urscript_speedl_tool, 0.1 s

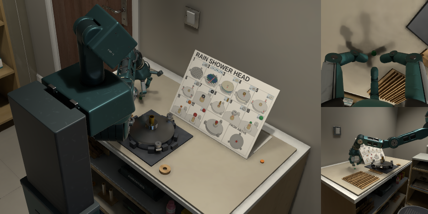R -59 1123 1562, 0 100 -1, -66 -1 -75, 30, tips 0 -25 136, 20 11 136, -20 11 136. Base. Camera 1171, 2 61 79, 100 -3 0

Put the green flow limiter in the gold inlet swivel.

speedl(in_tool([0.000, 0.000, 0.000, 0.00, 0.00, 0.00]), a=5)
rq_move(203)
set_thumb([0.000, 0.096, -0.021])
set_index([0.019, 0.009, 0.021])
set_middle([-0.019, 0.010, 0.020])
set_base([0.000, 0.000, 0.00])
